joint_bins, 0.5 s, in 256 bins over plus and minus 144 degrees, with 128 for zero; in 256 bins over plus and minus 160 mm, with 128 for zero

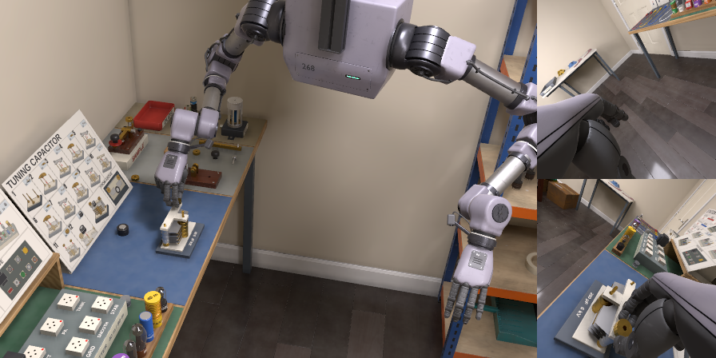R joints -43 38 127 16 -43 20, 281 -361 104, -1 0 -100, 99 15 -1, 19, tips 14 30 124, 22 64 125, 5 63 125, -12 41 58, -27 38 54. L joints -46 62 117 12 -31 51, 328 448 126, 0 0 -100, -100 0 0, 96, tips 15 12 123, 26 -105 124, 5 -106 125, -16 -106 122, -40 -102 103. Torso joints 555. Base. Camera 1492 469 1158, -76 -34 -56, -43 90 4

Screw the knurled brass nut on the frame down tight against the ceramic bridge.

140 100 123 92 103 162 11 129 129 128 128 128 128 128 128 128 128 130 126 128 129 126 128 128 128 128 128 127 255 128 128 128 128 128 128 128 128 128 128 128 128 128 128 128 128 128 128 128
